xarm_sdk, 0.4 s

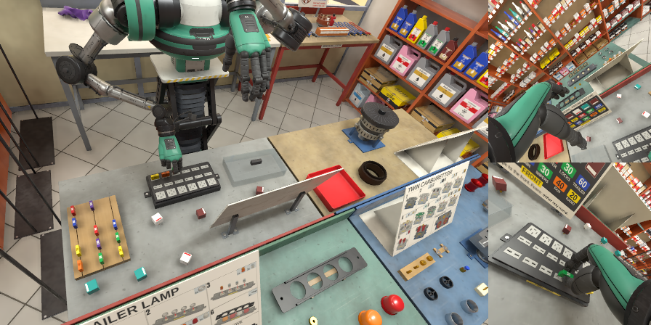R 316 -173 72, 3 1 -100, 100 -7 3, 4, tips 15 36 124, 24 54 126, 7 55 125, -10 42 56, -22 41 51. L 490 -85 555, 0 0 -100, -100 0 0, 96, tips 15 12 123, 21 -106 124, 4 -106 125, -13 -107 122, -28 -104 102. Base. Camera 940 -365 871, -52 43 -74, 45 87 19
right.set_servo_cartesian([316.2, -173.3, 72.3, 178.2, -0.5, 86.1])
right.set_gripper_position(36)
right.move_thumb(15.1, 35.6, 124.0)
right.move_index(23.8, 54.2, 125.8)
right.move_middle(6.6, 55.2, 125.0)
right.move_ring(-10.4, 42.0, 55.9)
right.move_little(-21.8, 41.1, 51.1)
left.set_servo_cartesian([489.7, -84.5, 554.6, 179.9, -0.1, -90.0])
left.set_gripper_position(850)
left.move_thumb(15.1, 12.0, 123.1)
left.move_index(21.1, -105.7, 124.2)
left.move_middle(4.0, -106.2, 125.3)
left.move_ring(-12.5, -106.9, 121.6)
left.move_little(-28.1, -104.4, 102.2)
base.move(0.0, 0.0, 0.0)

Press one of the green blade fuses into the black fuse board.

right.set_servo_cartesian([316.8, -173.3, 62.5, 178.2, -0.5, 86.1])
right.set_gripper_position(4)
right.move_thumb(17.2, 51.3, 118.7)
right.move_index(21.8, 45.5, 122.6)
right.move_middle(6.0, 48.4, 121.9)
right.move_ring(-10.6, 42.2, 55.8)
right.move_little(-21.3, 41.1, 50.9)
left.set_servo_cartesian([490.1, -84.7, 554.5, 179.9, -0.1, -90.0])
